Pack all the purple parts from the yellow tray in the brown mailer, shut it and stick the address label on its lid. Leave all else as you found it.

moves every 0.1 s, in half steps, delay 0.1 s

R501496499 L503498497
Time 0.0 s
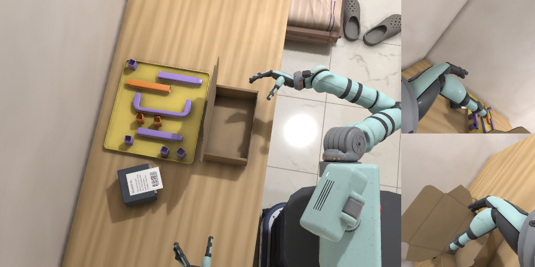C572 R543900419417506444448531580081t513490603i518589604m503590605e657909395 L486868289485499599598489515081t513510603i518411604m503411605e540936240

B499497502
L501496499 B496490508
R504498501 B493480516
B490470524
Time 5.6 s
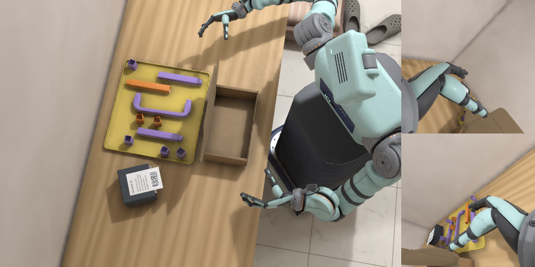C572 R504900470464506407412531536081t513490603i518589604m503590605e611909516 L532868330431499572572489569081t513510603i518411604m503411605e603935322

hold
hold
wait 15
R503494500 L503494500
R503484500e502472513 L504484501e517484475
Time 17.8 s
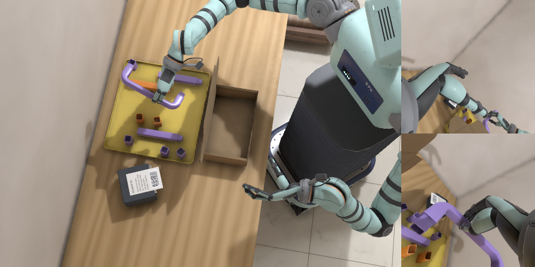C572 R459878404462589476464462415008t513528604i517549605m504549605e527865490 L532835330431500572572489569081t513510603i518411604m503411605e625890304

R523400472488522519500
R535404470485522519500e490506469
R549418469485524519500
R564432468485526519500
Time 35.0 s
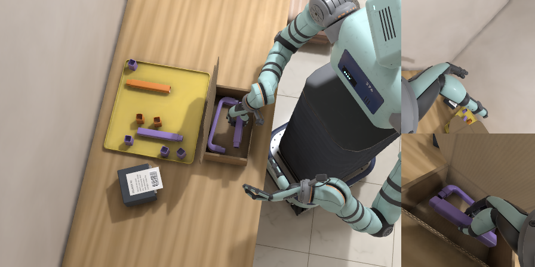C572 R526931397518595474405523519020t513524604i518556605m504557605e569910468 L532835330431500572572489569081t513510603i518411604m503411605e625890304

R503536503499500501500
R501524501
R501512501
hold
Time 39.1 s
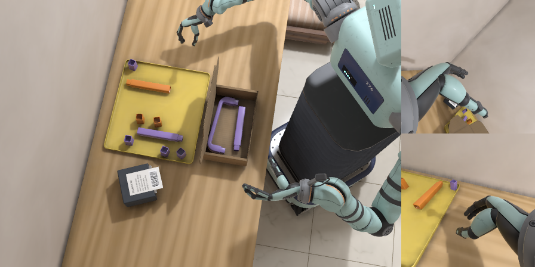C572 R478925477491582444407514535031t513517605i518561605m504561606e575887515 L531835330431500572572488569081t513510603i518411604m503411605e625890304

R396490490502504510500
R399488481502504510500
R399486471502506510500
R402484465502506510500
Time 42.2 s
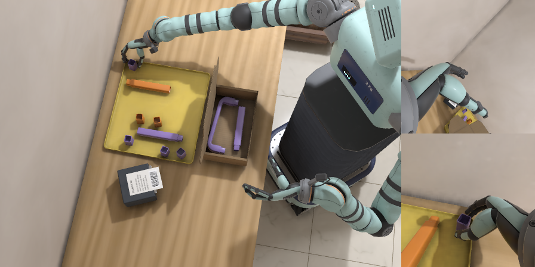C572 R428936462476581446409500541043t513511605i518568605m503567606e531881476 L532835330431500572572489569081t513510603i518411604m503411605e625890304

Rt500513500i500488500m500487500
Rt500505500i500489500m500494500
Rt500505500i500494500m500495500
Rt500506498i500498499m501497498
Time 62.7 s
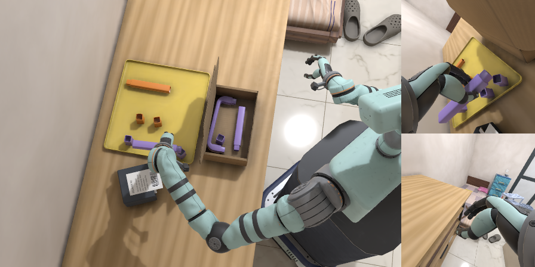C572 R586908439449583524522485596033t513516604i518562605m504562605e669911406 L463915370486599498491497400020t513476604i518444605m504444605e507882290

L506490398497482516500t502482494i499512496e544492410
L511502399495476517500e557504419
L517518413497472516500
L521532435495470514500t502480493i499513495
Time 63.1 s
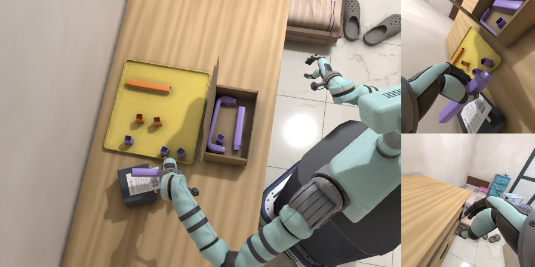C572 R586908439449583524522485596033t513516604i518562605m504562605e669911406 L464913348474596493506494400020t513477604i518445605m503444605e517880270

L527534455495466512500
L537532471495464509500i500514496m500506498
L546524479495464506500t502479492i500515495m500507497e554538497
L554512479494466503500t502478492i500516495e552536502
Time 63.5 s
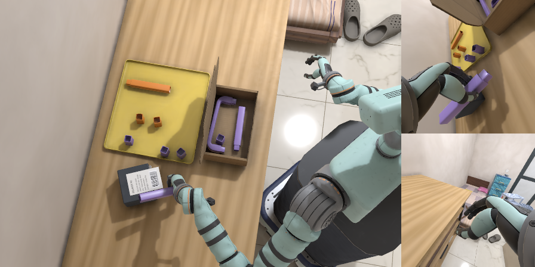C572 R586908439449583524522485596033t513516604i518562605m504562605e669911406 L469921336469593483531493405020t513476604i517444605m503444605e530886263

L560498479494466497500
L566488481496464496500t501479492
L569482487496464496500i499515495
L571478496495464493500
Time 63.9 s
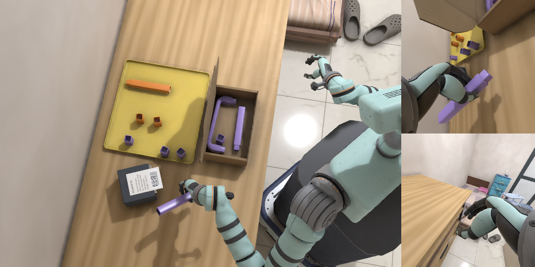C572 R586908439449583524522485596033t513516604i518562605m504562605e669911406 L482922331475593472555490417019t513476604i518445605m503444605e541893262

L571476513500464492500
L571476532504466493500e533556571
L569482552507468493500
L564486572508470494500
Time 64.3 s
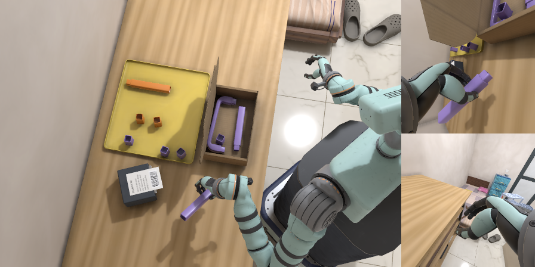C572 R586908439449583524522485596033t513516604i518562605m504562605e669911406 L498917334488594468575488435019t513476604i517445605m503444605e548902272

L557490586511472497500
L550494594513476498500
L543496596513480498500e531518600
L540498596514482499500e520508585
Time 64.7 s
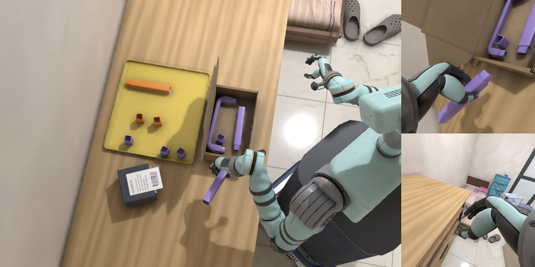C572 R586908439449583524522485596033t513516604i518562605m504562605e669911406 L511916352497597475587490452019t513476604i517445605m503444605e558913297

L537500596514482499500e515502576
L533502595514482499500e511500572
L532502596516484501500
L532504596516486501500e496492561
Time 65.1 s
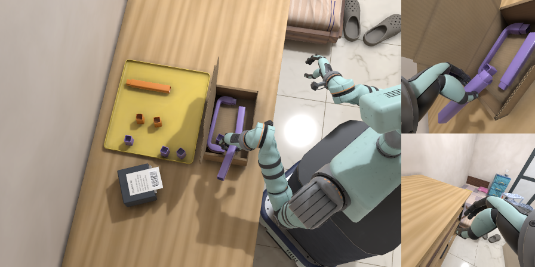C572 R586908439449583524522485596033t513516604i518562605m504562605e669910406 L519916374500599484593494465019t513476604i517445605m503444605e561913316

L530502595516486501500e476488554
L527502589514484502500e470486551
L522502574513488501500e474486544
L517502553510492501500e476488530
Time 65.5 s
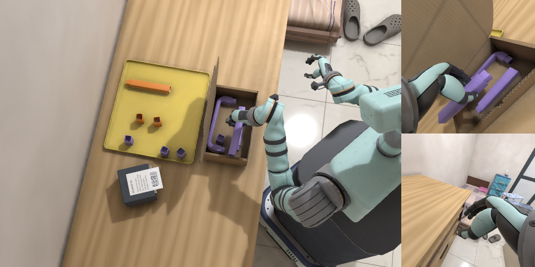C572 R586908440449583524522485596033t513516604i518562605m504562605e669910406 L526917396500600495597499476019t513476604i517445605m503444605e558911329

L510500531507494501500e478492518
L503500511e483496506
L500498503e489498501
hold
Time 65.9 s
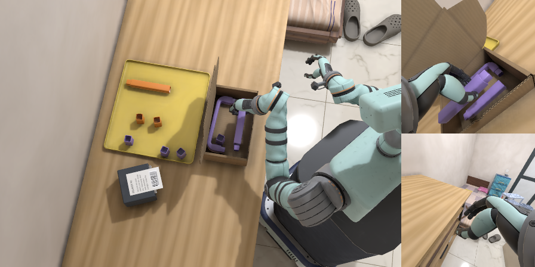C572 R586908440449583524522485596033t513516604i518562605m504562605e669910406 L528918405499600499598500481019t513476604i517445605m503444605e554909334

L500498497501500499500
hold
hold
hold
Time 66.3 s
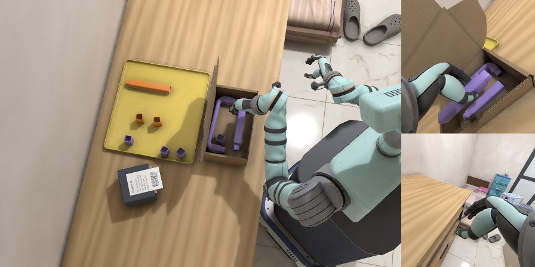C572 R586908440449583524522485596033t513516604i518562605m504562605e669910406 L528918405500600500598500481019t513476604i517445605m503444605e554909334

hold
L498498496
hold
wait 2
L500522500500498500500t501479493
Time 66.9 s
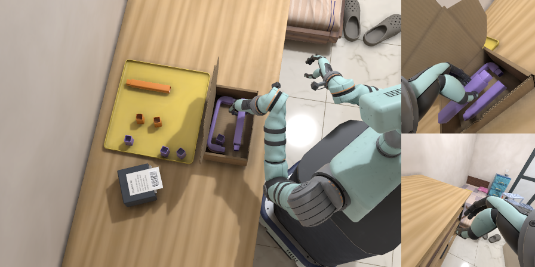C572 R586908440449583524522485596033t513516604i518562605m504562605e669910406 L528918404500600500598500481019t513476604i517445605m503444605e554909334

L500548500
L501554499500498500500
L501550499e476502481
L500538497
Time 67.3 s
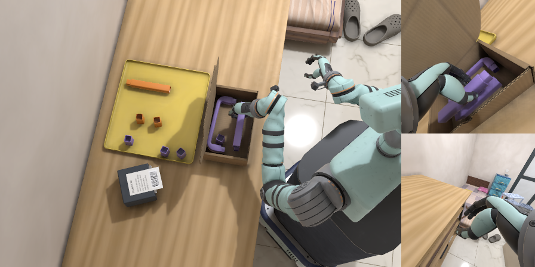C572 R586908440449583524522485596033t513516604i518562605m504562605e669910406 L528929405500600499598500482020t512477604i517445605m503444605e551909331

L500526497
L501512499t501480493i500514495
L501502499
hold
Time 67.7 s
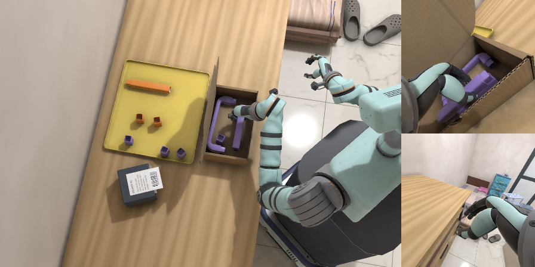C572 R586908439449583524522485596033t513516604i518562605m504562605e669911406 L528934405500600500598500482019t512477604i517445605m503444604e548910328

hold
Lt501484495i500511497m501505498
Lt500494499i500504499m500502499
Lt500501500i500499500m500499500
Lt500501500i500499500m500499500
Lt500501500i500498500m500498500
Lt500502500i500498500m500498500
Lt500504500i500496500m500496500
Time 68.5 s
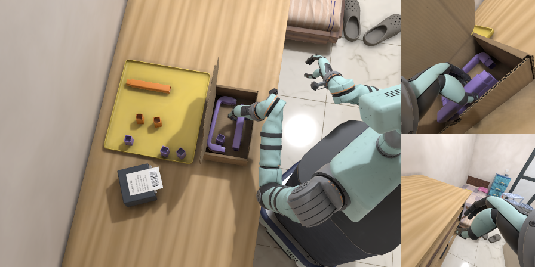C572 R586908440449583524522485596033t513516604i518562605m504562605e669911406 L528934405500600500598500482024t512479604i518443605m503442604e548910328

Lm500497500
hold
Lt501501500
L501494499m500500501
L501472499
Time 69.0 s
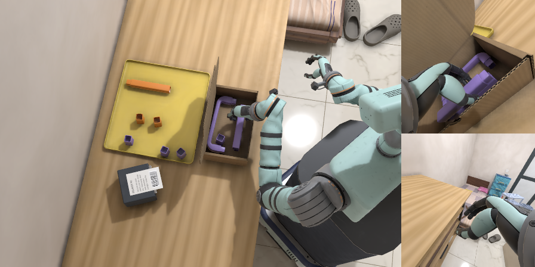C572 R586908439449583524522485596033t513516604i518562605m504562605e669911406 L528934405500600500598500482031t512483604i518439605m503439604e548910328

L500450497i500499500
L495442488503500500500
L490442472504502498500e510502495
L480452444504502498500e501508466
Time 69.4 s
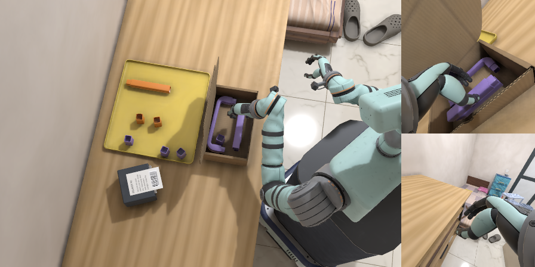C572 R586908440449583524522485596033t513516604i518562605m504562605e669911406 L527925404501600501598499482031t513483604i518438605m503439605e551910330

L470468417504502498500e494512438
L464482403506502497500e489512417
L460490399504502496500e485506406
L460498399503502497500e479496398
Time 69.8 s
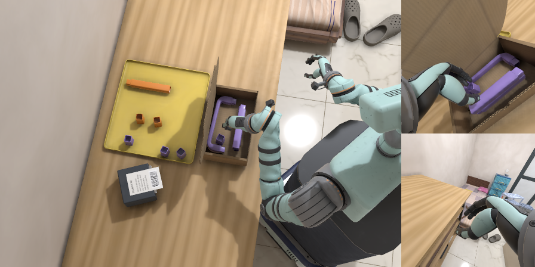C572 R586908439449583524522485596033t513516604i518562605m504562605e669911406 L521918388503600505598498480032t513483604i518438605m503439605e550912317

L460502399503502497500e476486387
L457506399503502497500e474476380
L457508402503502497500e477464377
L456508406503502497500e481452381
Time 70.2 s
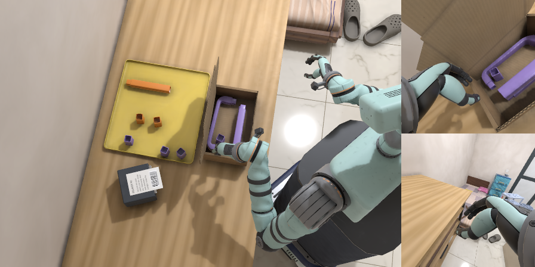C572 R586908439449583524522485596033t513516604i518562605m504562605e669910406 L512919366506599508597496478032t513483604i518438605m503439605e545909292

L453508415504502496500
L452508437503504497500
L449506464503504497500
L438502497506508497500
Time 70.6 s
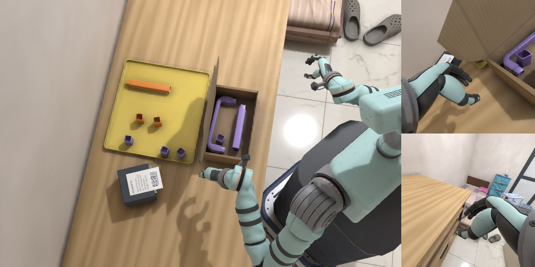C572 R586908439449583524522485596033t513516604i518562605m504562605e669910406 L501921348509599511597494475032t513483604i518438605m503439605e542898269

L425496521507514498500
L412488531513520501500
L405480533520522502500
L404478537523522502500
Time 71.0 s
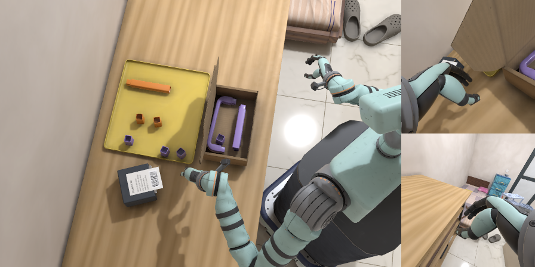C572 R586908439449583524522485596033t513516604i518562605m504562605e669910406 L485921350513598516593493465032t513483604i518438605m503439605e532893269

L409484547524518500500
L422494562521512498500
L437500573518508495500
L456504563515504495500
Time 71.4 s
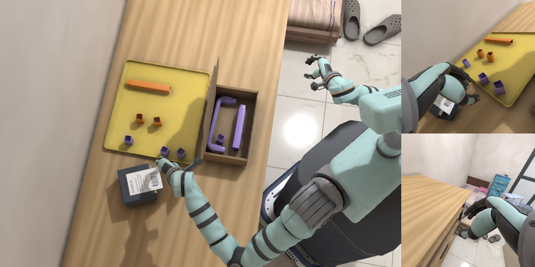C572 R586908439449583524522485596033t513516604i518562605m504562605e669910406 L465918361517594529588499452032t513483604i518438605m503439605e520889278

L477504546511502497500
L490500526
L499500510
hold
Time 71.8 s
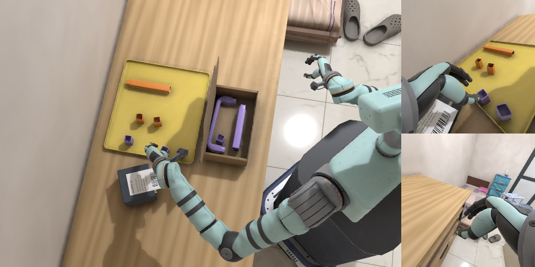C572 R585908439449583524522485596033t513516604i518562605m504562605e669910406 L457920372521591536586500450032t513483604i518438605m503439605e515890287

hold
hold
hold
L504496501
L506494503
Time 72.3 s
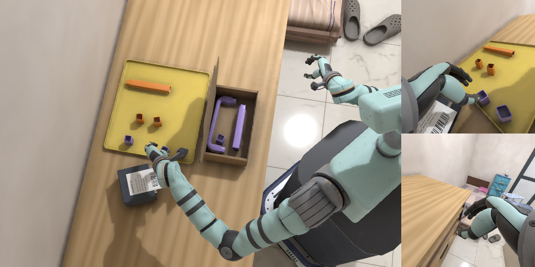C572 R586908439449583524522485596033t513516604i518562605m504562605e669910406 L457920372521591537587500450032t513483604i518438605m503439605e515890288

hold
hold
hold
L506508503500490500500t500506500i500495500m500494500e513516509
L507518504500480500500i500494500
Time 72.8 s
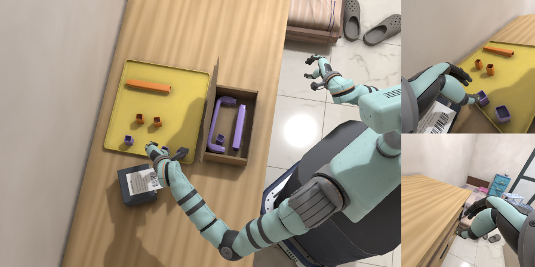C572 R586908439449583524522485596033t513516604i518562605m504562605e669910406 L458920372521591536587500450032t513483604i518438605m503439605e515890288

L510524507500476500500
L510530509500476500500i500498500
L509536508500482500500
L506538508500490500500
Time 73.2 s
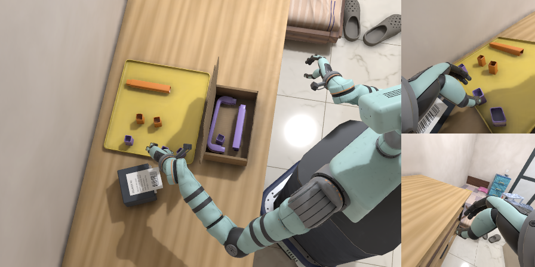C572 R586908439449583524522485596033t513516604i518562605m504562605e669910406 L459926374515591540594500465043t512488604i518433605m503433605e521896291

L505536507
L505530507
L504516504
hold
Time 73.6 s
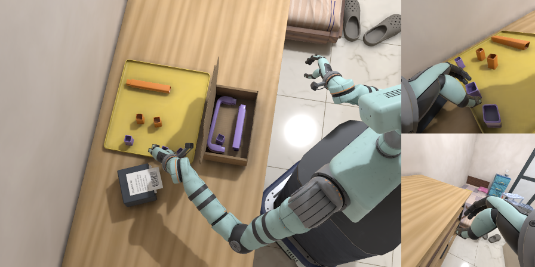C572 R586908439449583524522485596033t513516604i518562605m504562605e669910406 L460934376514591540595499469043t512488604i518432605m503433605e524899294

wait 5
L501496499
hold
hold
hold
Lt500494500i500506500m500506500
Lt500488500i500511500m500512500
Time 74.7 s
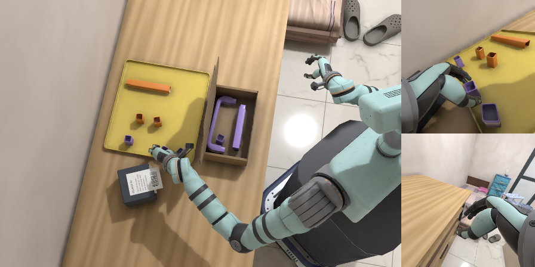C572 R586908439449583524522485596033t513516604i518562605m504562605e669910406 L460935376513591540595500469043t512488604i518432605m503433605e524899294

Lt500488500i500512500m500512500
Lt500497499i500502499m500502499
Lt501487497i500508498m500504498
Lt502476491i499515495m501508496
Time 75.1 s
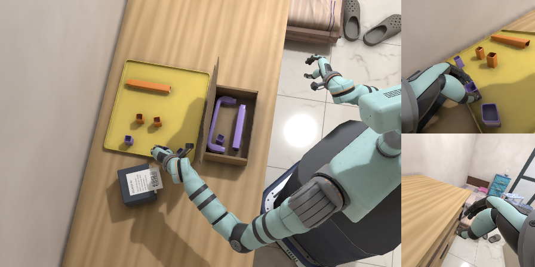C572 R586908439449583524522485596033t513516604i518562605m504562605e669910406 L460935376513591540595500469023t513479604i518443605m503443606e524899294

Lt503471488i499519493m501511496
hold
L503482500i500520493m500512496
L503460500500498500500i500519493
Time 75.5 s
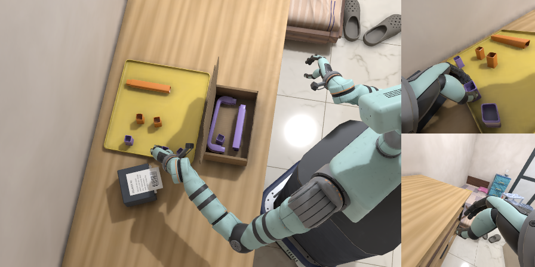C572 R586908439449583524522485596033t513516604i518562605m504562605e669910406 L460935376513591540595500469019t513475604i517444605m504443605e524899294

L507446490501496496500t503475489m500511496
L514438472506496487500t503476490i498516494m500510496
L526440451509494478500t502478492i498515495m500509497
L540448431509492475500t502479492i498514495
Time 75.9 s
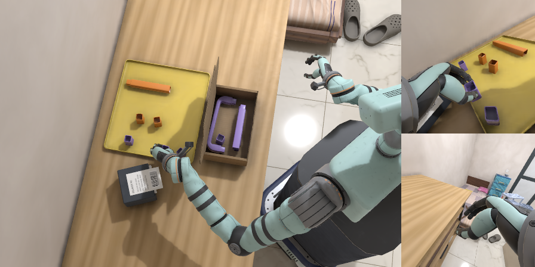C572 R586908439449583524522485596033t513516604i518562605m504562605e669910406 L461925373516589543596496472019t513476604i519445605m503444605e523897291

L551454422506492476500t502480493m501508497
L557462419505492477500i499513496
L564472423502490480500t502481494
L576482431498490482500m500507498e546482431
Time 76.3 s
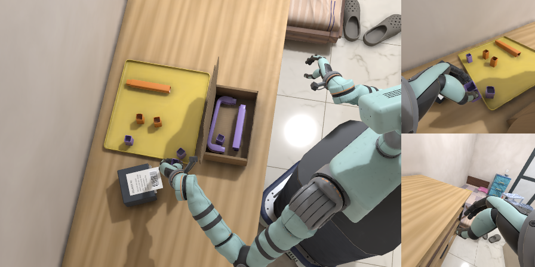C572 R586908439449583524522485596033t513516604i518562605m504562605e669910406 L472915357528583549596481478019t513476604i518445605m504444605e527893274

L587490446496490480500e550486442
L596496465500488476500i499512496
L600498491507488474500
L596494516512488475500
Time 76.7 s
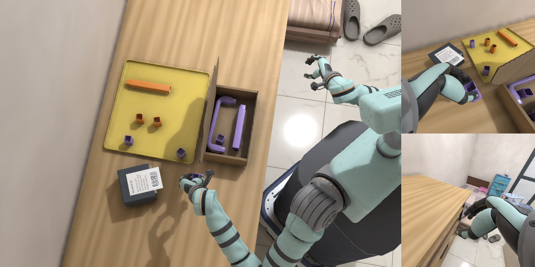C572 R586908439449583524522485596033t513516604i518562605m504562605e669910406 L490913346535578551593467487020t513477604i518445605m504444605e539890261

L583494545509488484500e523524513
L567496572503486494500e501540547
L551496589496484504500e481548575
L538496599491484513500e471550601
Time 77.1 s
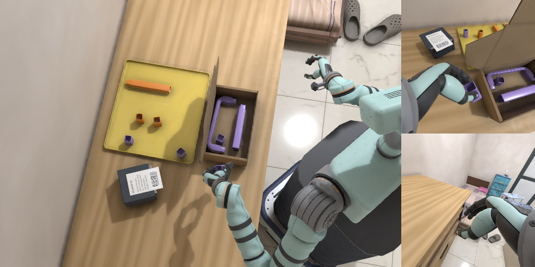C572 R586908439449583524522485596033t513516604i518562605m504562605e669911406 L508912355537571560590457494020t513477604i517445605m503444605e544896264

L528498601488486519500e474550622
L522498604486486522500e486546635
L519498604484484523500e497536643
L518498602483484525500e509522643
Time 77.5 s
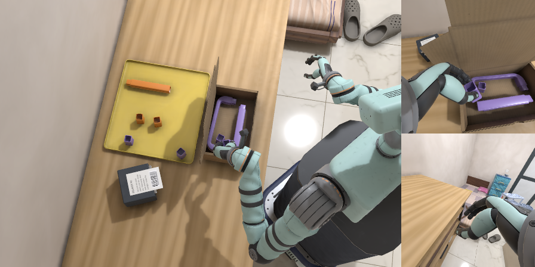C572 R586908439449583524522485596033t513516604i518562605m504562605e669911406 L514913377520580556595470509020t513477604i517445605m503444605e539907290

L516500601483484525500e514510634
L515500600483484525500e515498624
L513500581486488522500
L510500558491492516500
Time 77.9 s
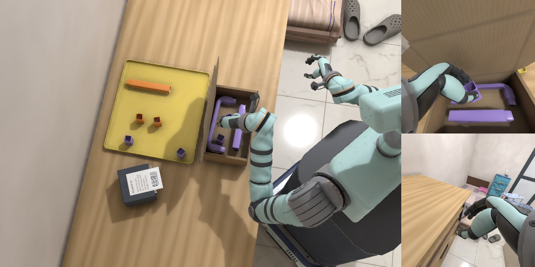C572 R586908439449583524522485596033t513516604i518562605m504562605e669910406 L516913400497589546597491523020t513477604i517445605m503444605e542909321

L505500534495494509500
L502500513
hold
L500498497
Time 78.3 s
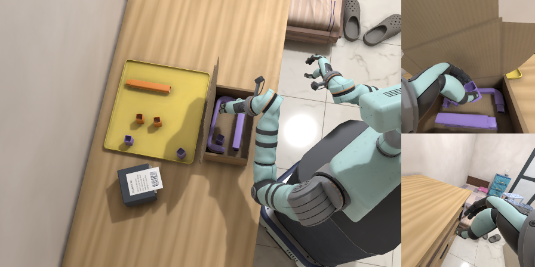C572 R586908440449583524522485596033t513516604i518562605m504562605e669910406 L517914409488591540596500528020t513477604i517445605m503444605e544907331

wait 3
L501498499
L500498497
hold
L501498496
